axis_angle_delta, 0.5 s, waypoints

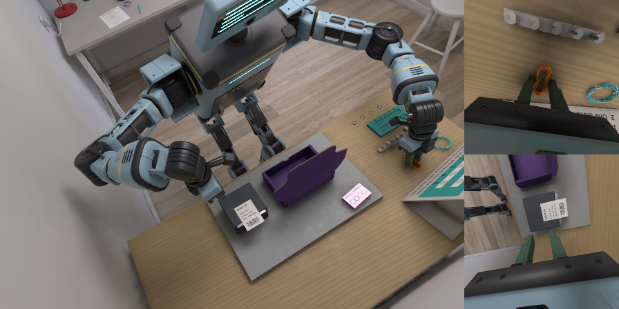R 455 -320 233, 1 22 -97, 100 -9 -1, 30. L 662 290 14, 18 -2 -98, 11 99 0, 30. Base. Camera 859 -401 975, -53 20 -82, 56 81 -17

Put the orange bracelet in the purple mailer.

right position: 0.0 0.0 0.0
left position: 0.0 0.0 0.1; rotation: 0.87 0.49 -0.08 0.5; gripper: 0.9
base: 0.0 0.0 0.0
